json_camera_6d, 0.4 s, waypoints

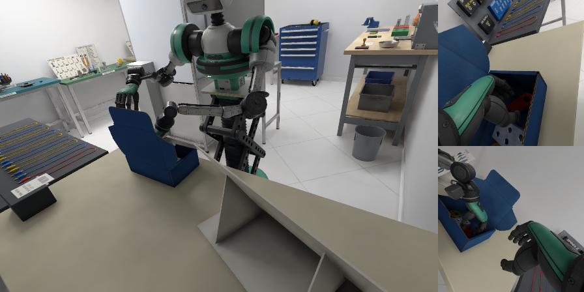R -390 -152 1017, 6 99 13, -14 14 -98, 48, tips 15 16 124, 21 78 126, 4 79 125, -13 79 122, -28 81 109. L -266 42 956, 11 85 52, 97 -21 13, 36, tips 15 -22 124, 21 -73 125, 4 -73 125, -13 -73 122, -28 -76 109. Base. Camera 1333, -11 -85 -51
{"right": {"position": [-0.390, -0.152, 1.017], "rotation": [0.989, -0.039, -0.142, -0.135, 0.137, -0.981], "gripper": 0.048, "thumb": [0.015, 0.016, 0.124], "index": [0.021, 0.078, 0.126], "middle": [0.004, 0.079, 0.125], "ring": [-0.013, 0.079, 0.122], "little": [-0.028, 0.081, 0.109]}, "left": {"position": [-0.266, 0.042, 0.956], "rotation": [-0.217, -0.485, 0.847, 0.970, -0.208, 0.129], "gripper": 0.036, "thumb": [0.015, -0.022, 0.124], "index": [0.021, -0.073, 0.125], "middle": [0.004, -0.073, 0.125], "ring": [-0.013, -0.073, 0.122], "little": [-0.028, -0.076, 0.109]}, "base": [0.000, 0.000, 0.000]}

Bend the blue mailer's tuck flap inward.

{"right": {"position": [-0.386, -0.173, 0.988], "rotation": [0.966, 0.033, -0.257, -0.254, -0.071, -0.965], "gripper": 0.096, "thumb": [0.015, -0.011, 0.123], "index": [0.021, 0.103, 0.125], "middle": [0.004, 0.106, 0.125], "ring": [-0.013, 0.104, 0.122], "little": [-0.027, 0.104, 0.103]}, "left": {"position": [-0.270, -0.032, 0.909], "rotation": [-0.235, -0.488, 0.841, 0.966, -0.216, 0.145], "gripper": 0.036, "thumb": [0.015, -0.021, 0.124], "index": [0.021, -0.072, 0.126], "middle": [0.004, -0.073, 0.126], "ring": [-0.013, -0.073, 0.122], "little": [-0.028, -0.075, 0.109]}, "base": [0.000, 0.000, 0.000]}
